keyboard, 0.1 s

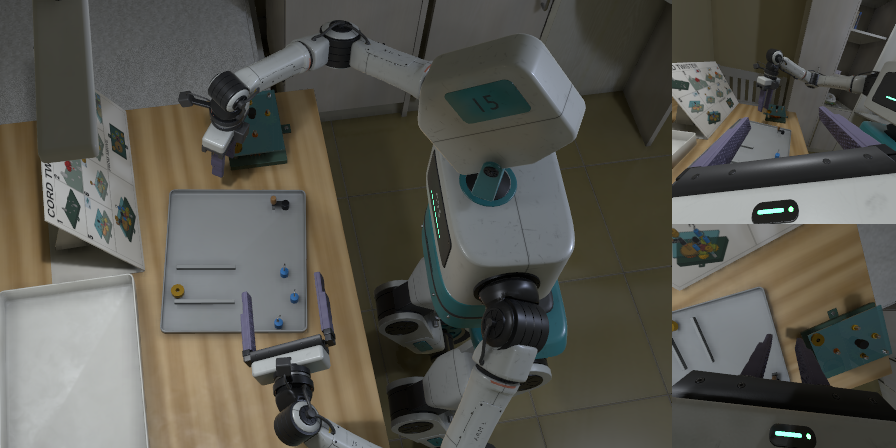R -156 1712 1117, -9 100 3, 37 0 93, 43. L -19 1555 741, -12 10 99, 93 -33 15, 128. Base. Camera 1814, 4 87 49, 100 -5 0

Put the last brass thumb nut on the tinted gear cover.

R> a6 r1 s21 q4 j1 z3
